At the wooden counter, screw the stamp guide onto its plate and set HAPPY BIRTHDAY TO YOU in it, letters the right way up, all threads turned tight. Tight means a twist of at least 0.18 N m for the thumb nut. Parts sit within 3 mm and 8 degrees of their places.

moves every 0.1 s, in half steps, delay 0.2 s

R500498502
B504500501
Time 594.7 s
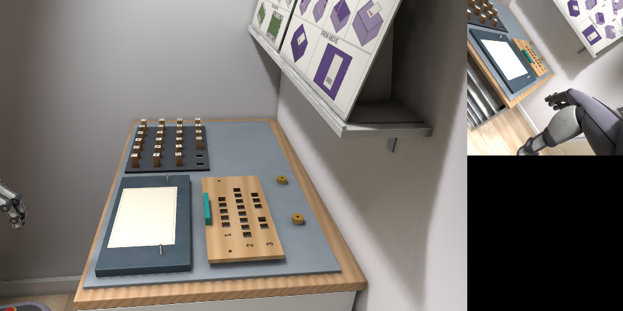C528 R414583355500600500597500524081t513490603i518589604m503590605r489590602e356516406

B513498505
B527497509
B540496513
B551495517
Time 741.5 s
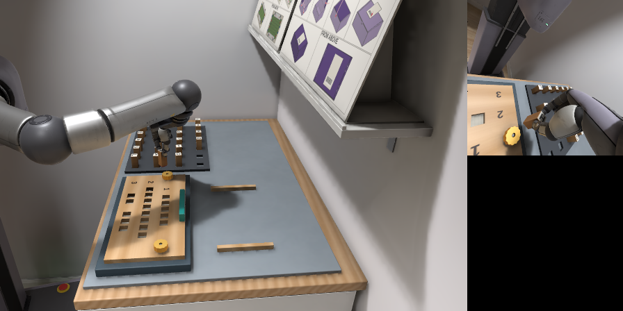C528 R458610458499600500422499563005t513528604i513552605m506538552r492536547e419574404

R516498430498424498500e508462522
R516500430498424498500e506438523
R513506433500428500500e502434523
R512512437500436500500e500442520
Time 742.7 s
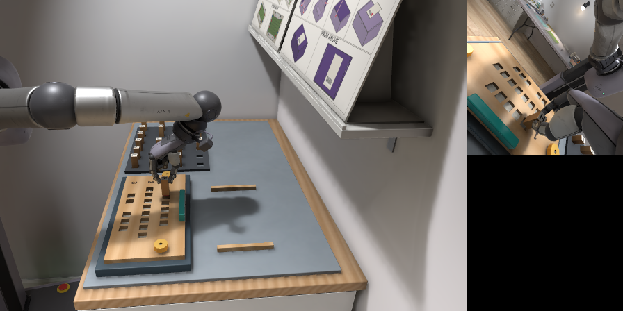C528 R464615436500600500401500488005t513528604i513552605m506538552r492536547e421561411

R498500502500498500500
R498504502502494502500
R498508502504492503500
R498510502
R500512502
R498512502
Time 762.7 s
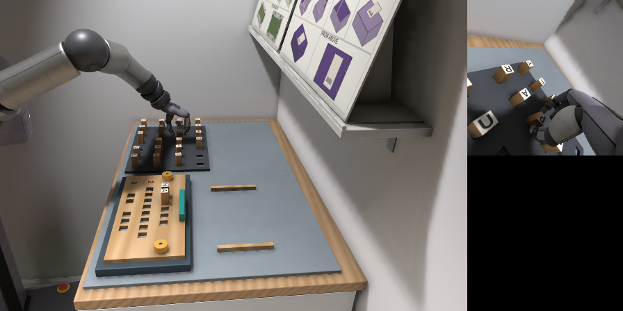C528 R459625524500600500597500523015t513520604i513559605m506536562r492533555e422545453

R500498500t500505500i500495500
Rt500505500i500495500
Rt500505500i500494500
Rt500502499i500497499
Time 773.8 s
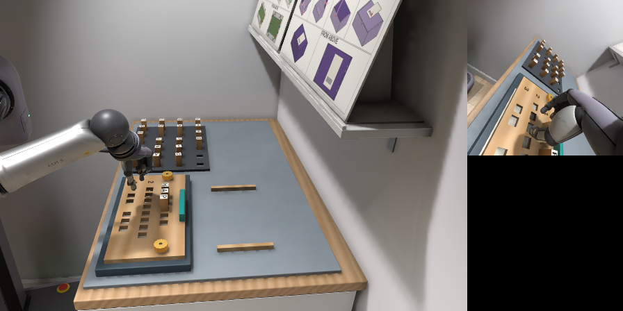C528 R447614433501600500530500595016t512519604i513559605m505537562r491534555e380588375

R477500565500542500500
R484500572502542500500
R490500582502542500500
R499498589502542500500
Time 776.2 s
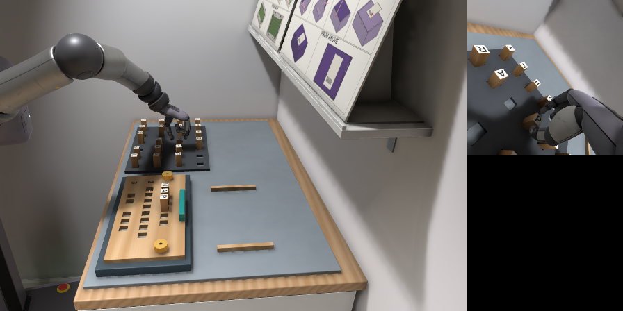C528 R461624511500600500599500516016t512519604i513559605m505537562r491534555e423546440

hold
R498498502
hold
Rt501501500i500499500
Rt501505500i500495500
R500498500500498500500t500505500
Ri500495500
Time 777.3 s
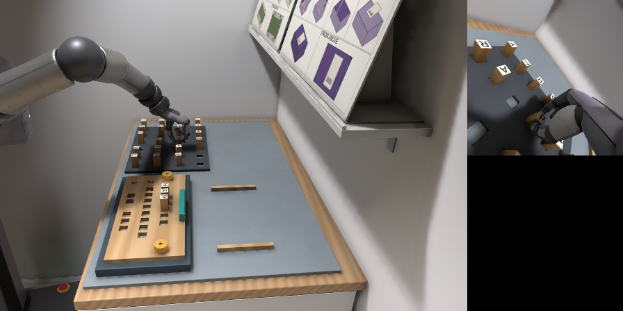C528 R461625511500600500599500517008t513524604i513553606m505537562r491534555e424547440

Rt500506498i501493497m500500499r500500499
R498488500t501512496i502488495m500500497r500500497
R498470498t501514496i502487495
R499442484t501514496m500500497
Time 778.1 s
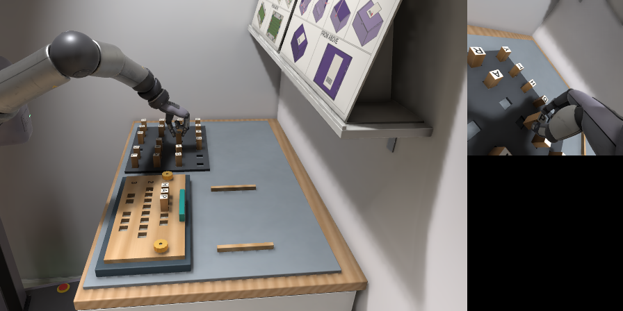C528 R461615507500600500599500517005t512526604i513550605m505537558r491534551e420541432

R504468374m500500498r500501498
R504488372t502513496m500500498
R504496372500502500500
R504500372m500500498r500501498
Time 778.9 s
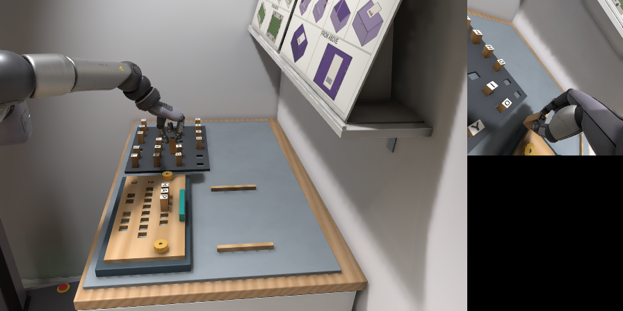C528 R463605465500600501599500515005t513526604i513550605m505537553r491536547e403550393

R504498372498504500500e431604426
R504500374e438614443
R506502375
R505500381500502502500
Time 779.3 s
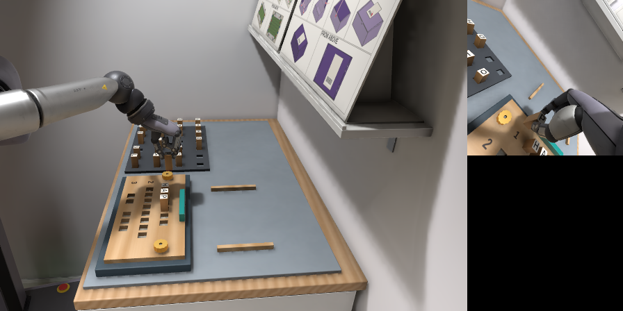C528 R464605440501600500599499513005t513526604i513550605m505537553r491536547e391567379

R504500393
R501504419
R502508447498502500500
R501524474
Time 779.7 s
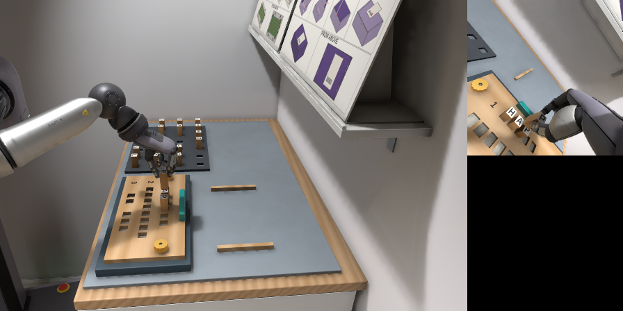C528 R465606421500600501599500513005t513526604i513550605m505537553r491536547e383583376

R500540490
R500546498
R500540500
R500528502
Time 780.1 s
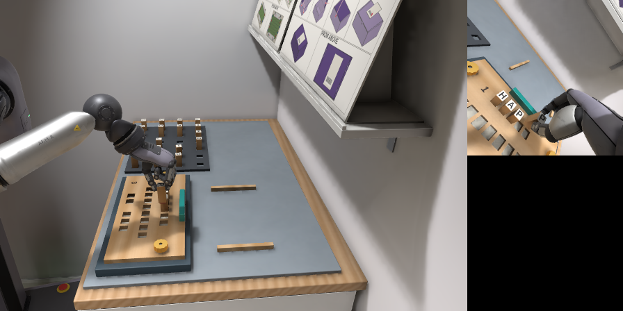C528 R465610417500600500599500512005t513526604i513550605m505537553r491536547e381588375

hold
hold
hold
hold
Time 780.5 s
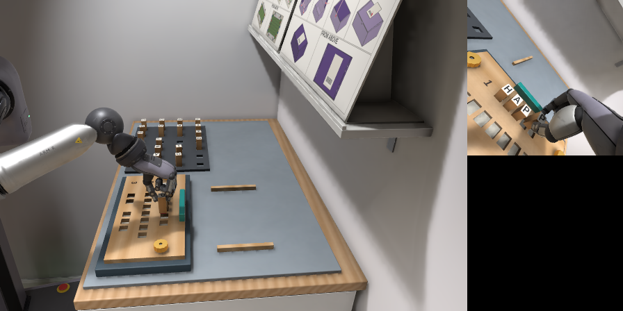C528 R465615417500600500599500512005t513526604i513550605m505537553r491536547e380589375

hold
hold
R499498504
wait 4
R502502502
R502506500500500502500
R502510500
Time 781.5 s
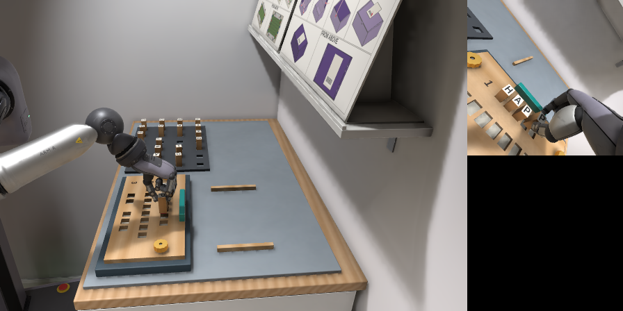C528 R465615417500600500599500512005t513526604i513550605m505537553r491536547e380589375

R502512500
R500514500
R500514502
R500514502
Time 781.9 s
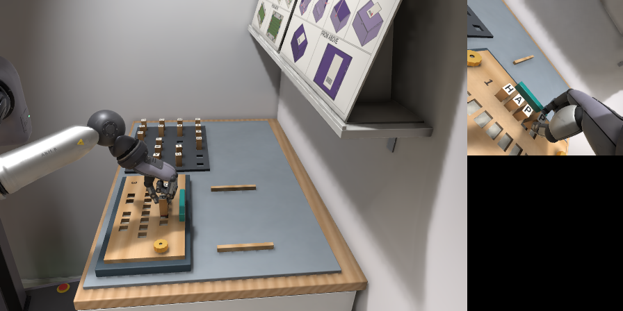C528 R466617417499600500599501512005t513526604i513550605m505537553r491536547e381588375

R500512502
R500510502
hold
hold
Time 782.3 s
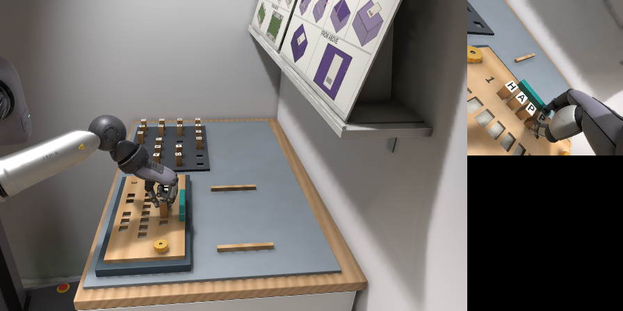C528 R466619417499600500599501512005t513526604i513550605m505537553r491536547e380589375

R500500502
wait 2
Rt501508498i501493498
Rt500501500i500499500
Rt500499500i500501500
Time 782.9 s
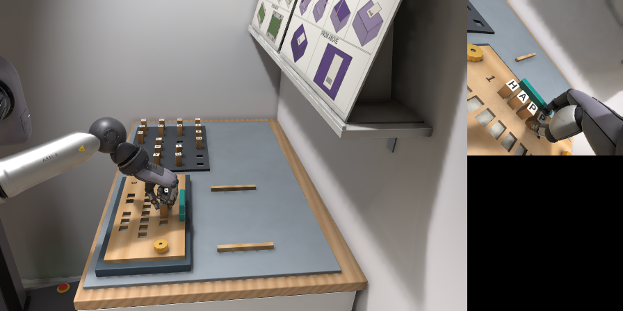C528 R466620417499600500599501512007t513525604i513552605m505537553r491536547e380589375

Rt500497500i500502500
Rt500496500i500503500
Rt500495500i500506500m500500501r500499501
Ri500506500m500498503r500499504
Rm500499506r500498505
Rm500500507r500499505
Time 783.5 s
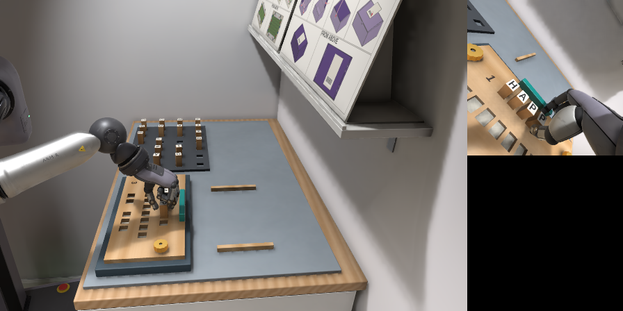C528 R466620417499600500599501512014t512520604i513557605m505537554r491535548e380589375

Rr500499505
Rm500501504
hold
R500492502
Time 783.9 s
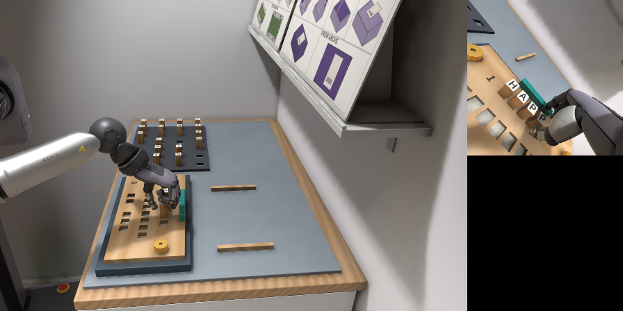C528 R466620417499600500599501512016t512519604i513559605m506537562r491533555e380589375

R500478502
R500466502
R500464502
R497472507500496500500
R495484517500490500500
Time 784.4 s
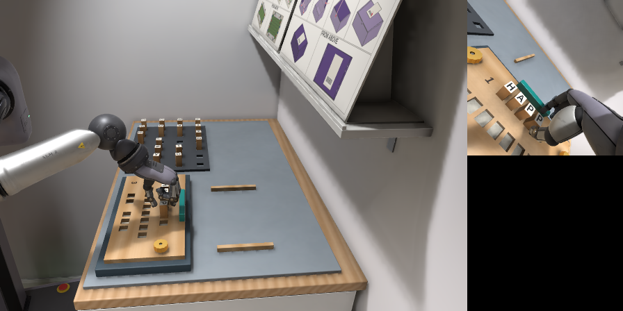C528 R466616417499600500599501512016t512519604i513559605m506537562r491533555e381588375

R492492531500482500500
R489496547500472500500
R484498560500462500500
R480500570500456500500
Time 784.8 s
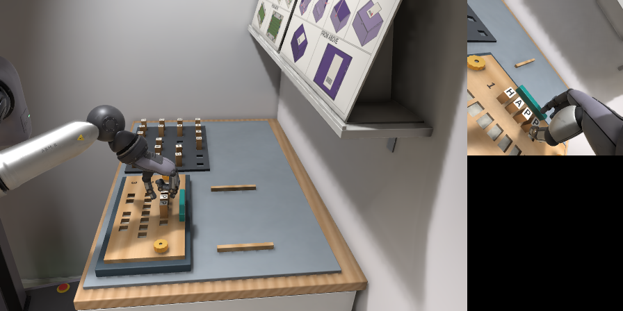C528 R465614421499600500598501521016t512519604i513559605m506537562r491533555e382586375

R480500573500454500500
R480498573500454500500
R480498573500454500500
R480500573502454500500
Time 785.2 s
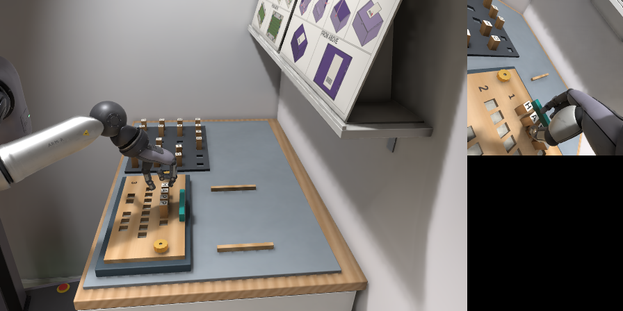C528 R462614433499600499589501546016t512519604i513559605m506537562r491533555e384582376

R480500573502454500500
R482500574502454500500
R482498574500454500500
R481498576500454500500
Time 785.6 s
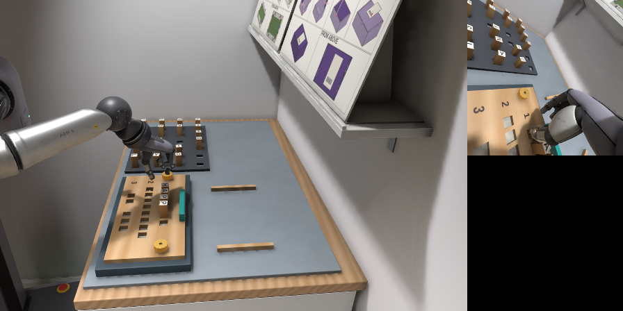C528 R458614445499600500573501568016t512519604i513559605m506537562r491533555e389573378

R479498575500454500500
R480498573502454500500
R480498573502454500500
R480500573502454500500
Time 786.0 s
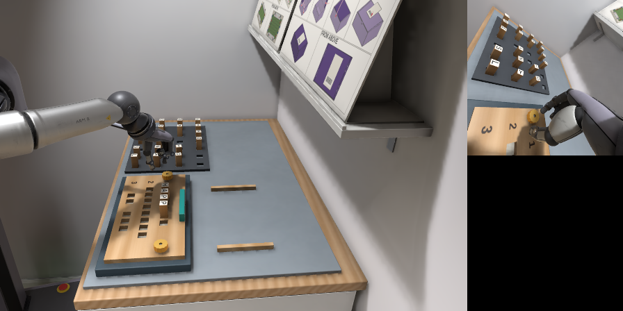C528 R455614458499600499552501586016t512519604i513559605m506537562r491533555e396563383

R479500575500454500500
R479500575500454498500
R480498573502454498500
R480498570502456500500
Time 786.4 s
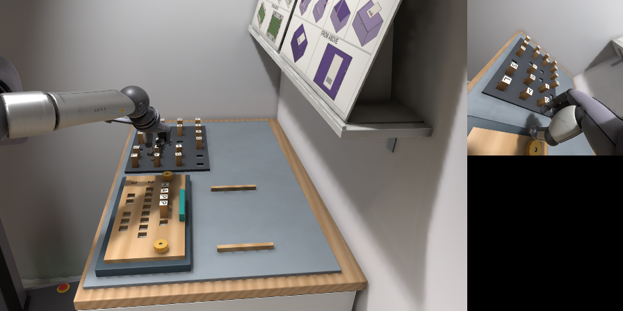C528 R452614469500600499530501595016t512519604i513559605m506537562r491533555e404556391

R484498560502462500500
R487500548500470500500
R490502533500480500500e521506520
R493510517
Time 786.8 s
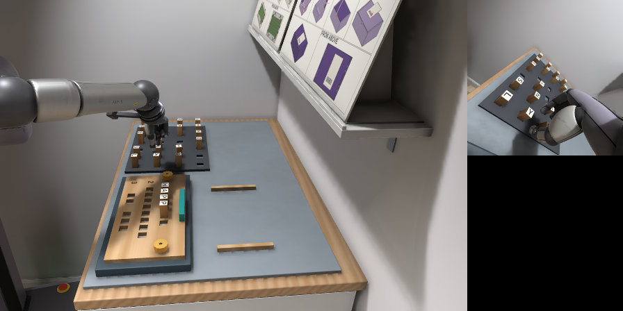C528 R449614481500600500503500600016t512519604i513559605m506537562r491533555e411554398

R497522507
R498542502
R498552502
R498550502
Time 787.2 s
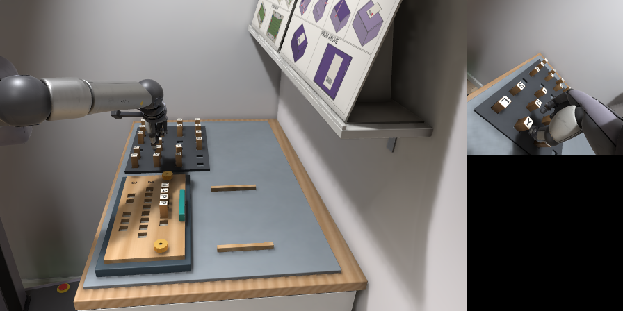C528 R449617483500600500499500600016t512519604i513559605m506537562r491533555e413556400

R498536502
R498520502
hold
hold
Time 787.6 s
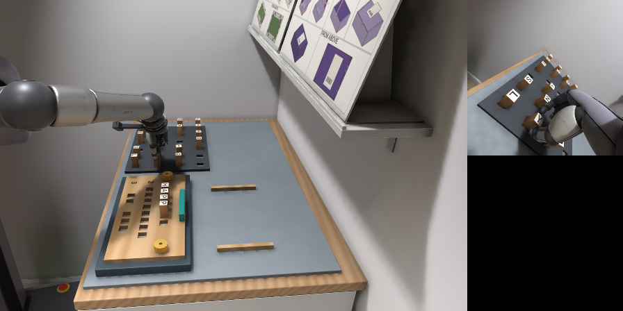C528 R449624483500600500499500600016t512519604i513559605m506537562r491533555e414558401

hold
R500498500500498500500t500502500i499498500
Rt500505500i499495500
Ri500495500
Rt500504500i500494500
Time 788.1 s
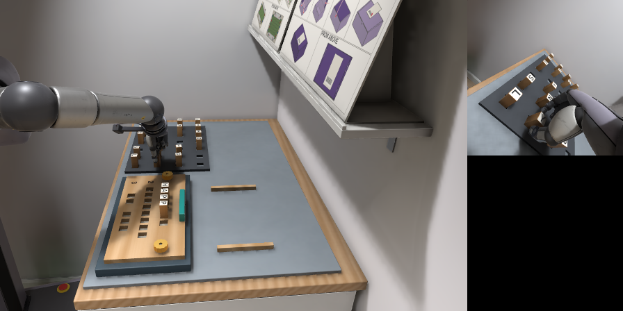C528 R449625483500600500498500600015t512520604i513558605m506537562r491533555e414558401

Rt500504500i501494500
Rt500504500i501495500
Rt500501500i500498500
R498496502t501505499i501494498m500500499
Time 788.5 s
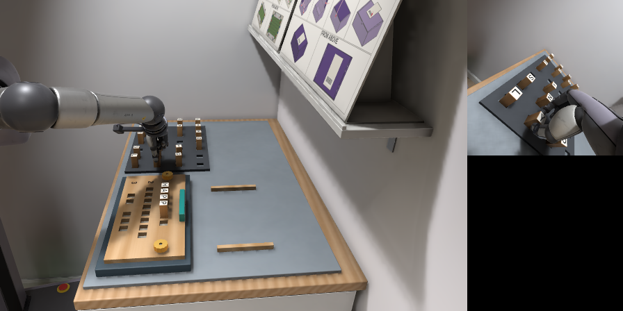C528 R449625483500600500498500600007t513525605i513552606m506537562r491533555e414558401

R498482500t501510497i502489496m500500497r500500498
R499460496t501514495i502486494
R503432486500508498500i502487495m500500497r500500497
R505412473500518498500t501515495i502486495m500500497
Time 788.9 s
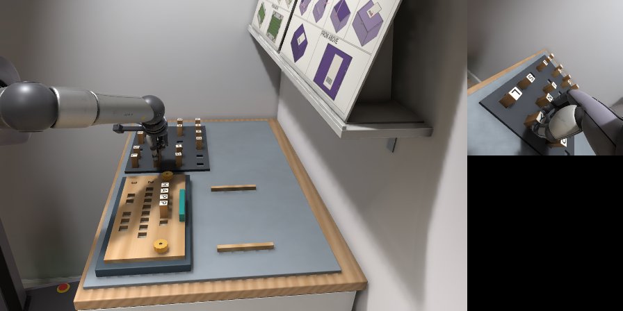C528 R449623483500600500498500600006t513525605i513550605m506537561r491533554e414557400

R509412455500528500500r500500498
R514426438500536500500m500500497r500500498
R516454428500542500500
R519476424500546500500m500500498r500500498e449528445
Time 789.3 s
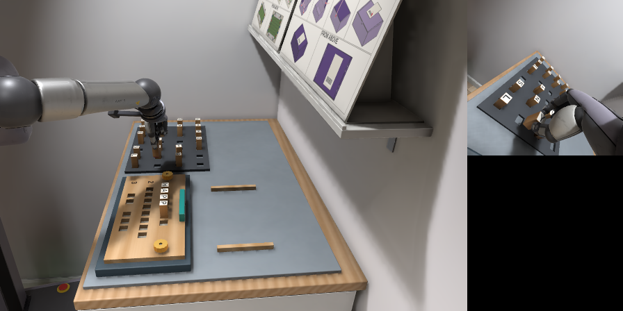C528 R450608476500600500512500599005t512526604i513550605m506537557r491533551e406554394

R519492424500548500500t502514496m500500498r500501498e451540448
R519498424498548502500
R519500422498548500500m500500498r500501498
R517498422498546500500
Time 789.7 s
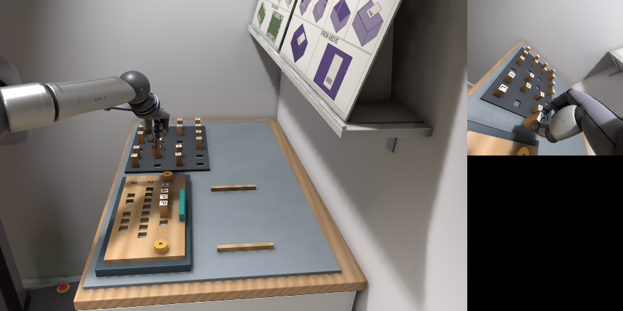C528 R453605464500600501535499594005t512526604i513550605m506537555r491534549e398560385

R517498422500546500500
R517498422500546500500
R519500424500548500500m500501499r500501499
R519500424498548500500
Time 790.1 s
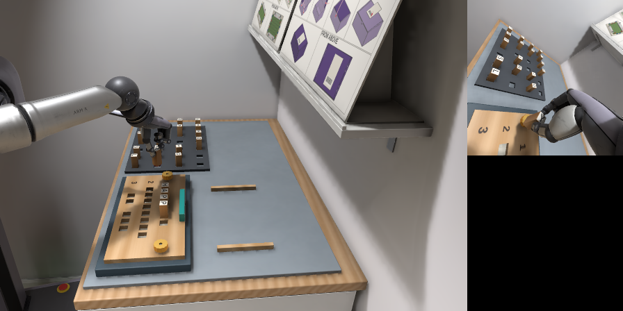C528 R457605448500600500563500578005t513526604i513550605m506537553r491535548e390569379

R519500422498548500500
R519498422498546500500
R519498422500546500500e473536491
R519498422500546500500e477528493
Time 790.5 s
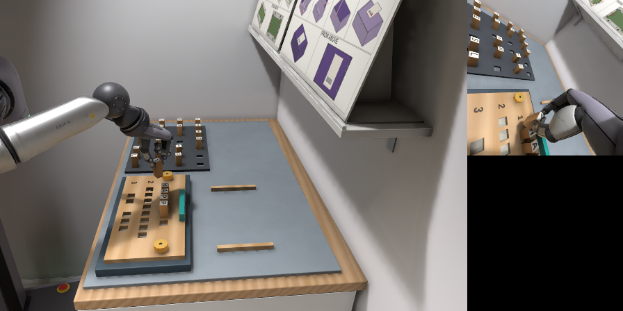C528 R460605437500600500580500560006t513526604i513550605m506538552r491536547e385580376

R519498422498548500500e482526497
R519498424498548500500e484524497
R518498428498544500500
R516500438500538500500
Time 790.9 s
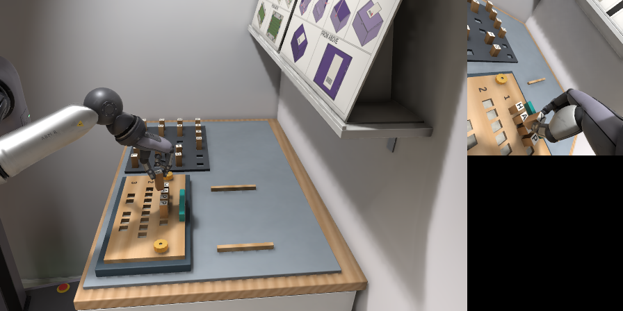C528 R463605423500600500593500536006t513526604i513550605m506538552r491536547e382585375

R511504453500528500500
R508510471500518500500
R503526486498510500500
R501542494
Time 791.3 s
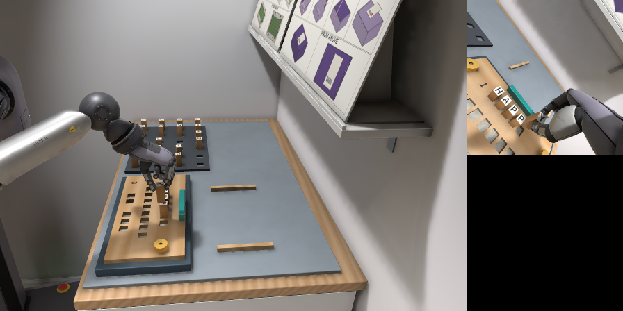C528 R466606412500600501599500514006t513526604i513550605m506538552r491536547e380586375

R500548500
R500540502
R499524504
hold
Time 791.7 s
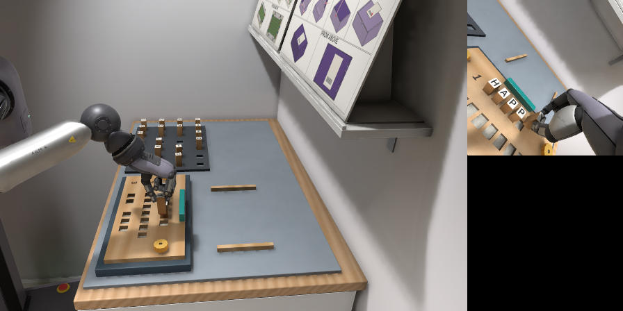C528 R466613411500600500599500512006t513526604i513550605m506538552r491536547e379589375

hold
hold
hold
R500500500
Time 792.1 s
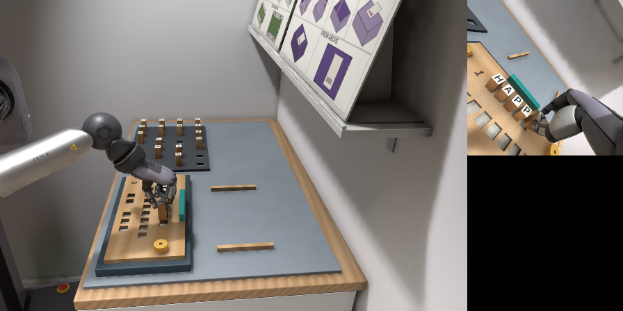C528 R466615411500600500599500512006t513526604i513550605m506538552r491536547e378589375

R500504500502500502500
R502510500502502502500
R502512500
R502514500
R500512502
R500514502
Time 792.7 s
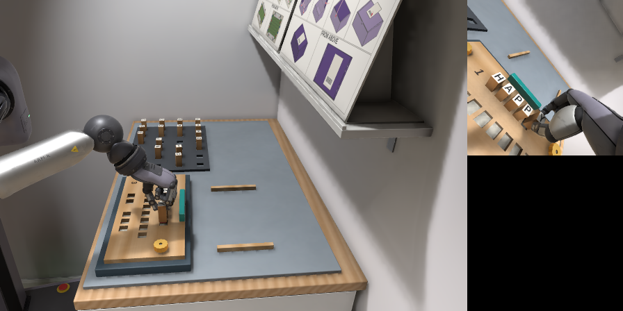C528 R467617411499600500599501511006t513526604i513550605m506538552r491536547e378589375

R498512502
R500512502
hold
Rt502515495i502487495r500501500
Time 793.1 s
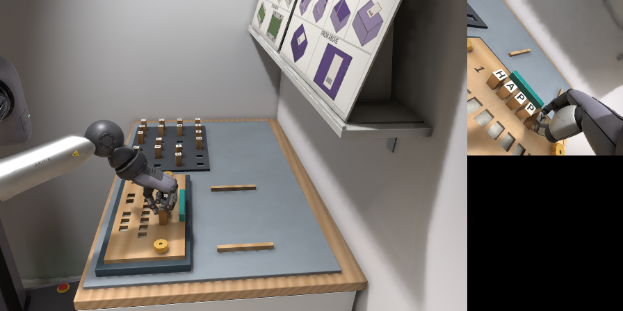C528 R467619411499600501599501511006t513526604i513550605m506538552r491536547e378590375

hold
hold
Rt502510497i502491497
Rt500503499i500497499
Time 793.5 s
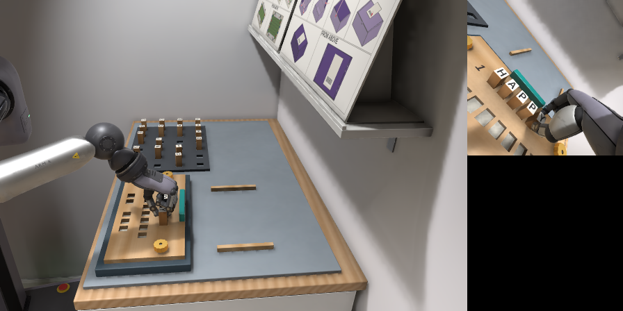C528 R467620411499600501599501511006t513526604i513550605m506538552r491537547e378590375

Rt500499500i500501500
Rt500498500i500502500
Rt500497500i500503500
Rt500496500i500505500m500500501r500499500
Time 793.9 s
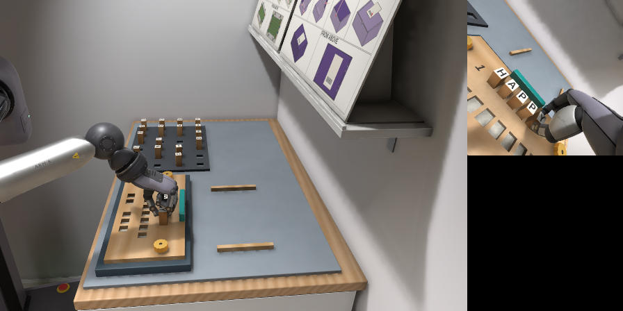C528 R467620411499600501599501511009t513524604i513552605m506538552r491537547e378590375

Rt500495500i500506500m500500502r500499504
Rt500497500m500498506r500497505
Ri500503500m500498506r500498506
Rm499499506r500499505
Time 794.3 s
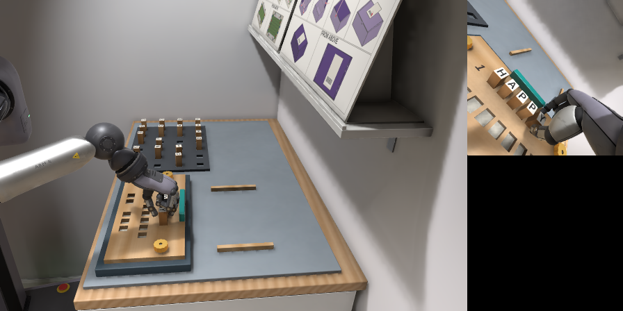C528 R467620411499600501599501511015t513520604i513557605m506538554r491535549e378590375

Rm499500504
Rm500500503r500500502
R500496502
R500482502
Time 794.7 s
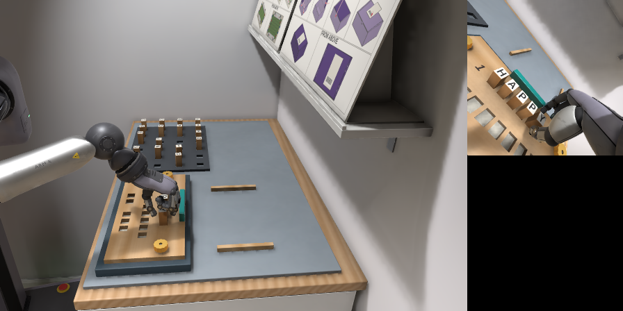C528 R467620411499600501599501511016t513519604i513560605m505536561r491534555e378590375

R500468502
R497464504
R497470507500498500500
R492480521500492500500
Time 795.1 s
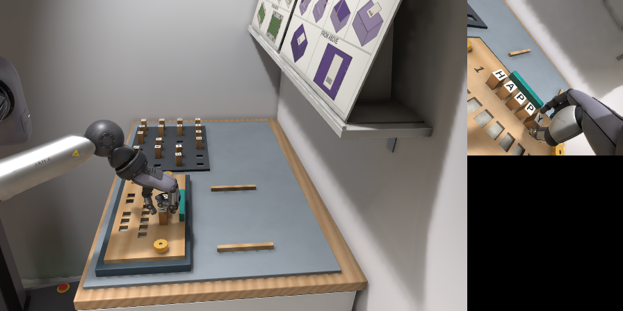C528 R467617411499600500599501511016t513519604i513560605m506536562r491534555e378589375

R486490540500484500500
R479496567500472500500
R470500590500464500500
R465500605500458500500
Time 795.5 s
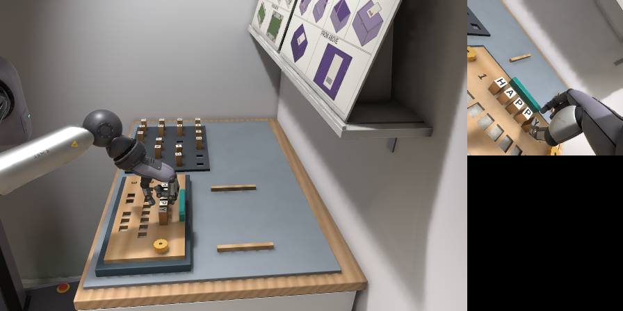C528 R465614415500600501599500517016t513519604i513560605m506536562r491534555e379588375

R464500611502456500500
R464498613502454500500
R462498615502452500500
R462498615500452500500
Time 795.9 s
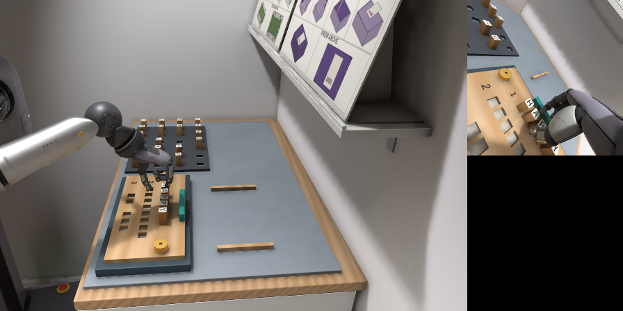C528 R460614432499600500592500540016t513519604i513560605m506536562r491534555e383582375

R462500615500454500500
R462500615500454500500
R462500613502454500500
R462500615502454500500
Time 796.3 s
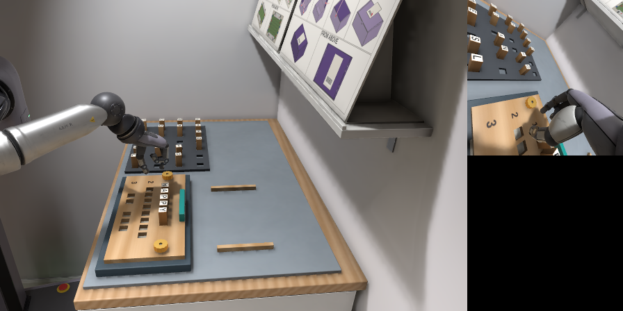C528 R453613452499600500577500564016t513519604i513560605m506536562r491534555e391571379

R462500615502454500500
R463498615500454500500
R463498615500454500500
R463498615502454500500
